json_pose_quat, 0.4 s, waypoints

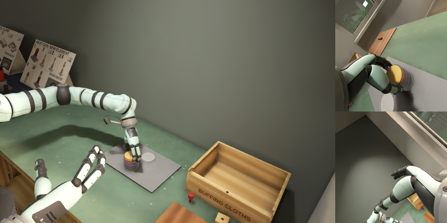R 437 -258 407, 9 98 15, 96 -12 25, 81, tips 13 -10 103, 18 89 104, 3 90 105. L 619 163 65, 1 1 -100, -29 96 1, 54, tips 12 -7 104, 18 -74 105, 3 -73 105. Base. Camera 481 -625 693, 29 84 -46, 96 -27 10
{"right": {"position": [0.437, -0.258, 0.407], "rotation": [0.436, -0.420, -0.498, -0.621], "gripper": 0.081, "thumb": [0.013, -0.010, 0.103], "index": [0.018, 0.089, 0.104], "middle": [0.003, 0.090, 0.105]}, "left": {"position": [0.619, 0.163, 0.065], "rotation": [0.005, -0.144, 0.990, 0.004], "gripper": 0.054, "thumb": [0.012, -0.007, 0.104], "index": [0.018, -0.074, 0.105], "middle": [0.003, -0.073, 0.105]}, "base": [0.000, 0.000, 0.000]}

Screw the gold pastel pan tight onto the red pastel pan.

{"right": {"position": [0.439, -0.258, 0.407]}, "left": {"position": [0.618, 0.162, 0.055], "rotation": [-0.001, 0.147, 0.989, 0.003], "gripper": 0.040, "thumb": [0.016, -0.042, 0.096], "index": [0.017, -0.051, 0.103], "middle": [0.004, -0.060, 0.103]}, "base": [0.000, 0.000, 0.001]}
